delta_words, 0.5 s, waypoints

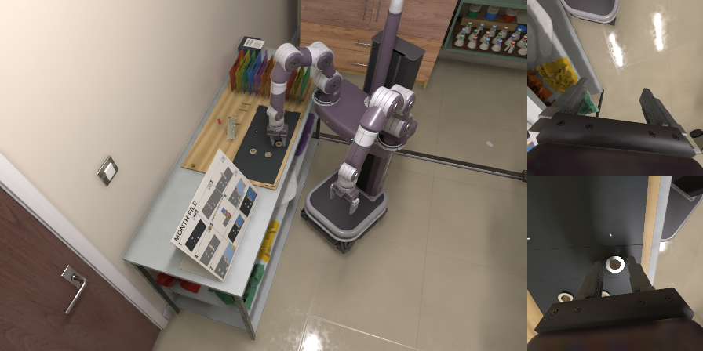R -17 1448 1235, 3 100 5, 98 -2 -18, 44. L 242 1369 824, 0 100 0, 67 0 -74, 94. Base. Camera 1482, -5 81 58, 100 6 0

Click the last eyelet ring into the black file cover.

R right 1 up 5 away 1 tipnear 3 tipleft 2 L right 0 B500500500
